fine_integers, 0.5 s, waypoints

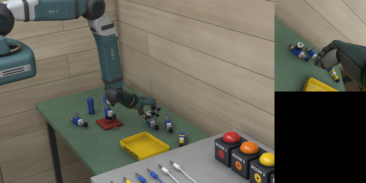R 628 38 786, 30 9 -95, 95 -7 29, 6, tips 16 35 124, 21 54 124, 4 58 126. Base. Camera -279 -1469 1600, 46 81 -37, 85 -52 -8
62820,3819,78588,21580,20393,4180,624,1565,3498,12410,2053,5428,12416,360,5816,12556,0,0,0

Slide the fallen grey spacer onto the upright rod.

61095,6653,78976,13783,22732,-71,0,1366,3744,12310,2151,5474,12421,418,5352,12402,5,0,-4
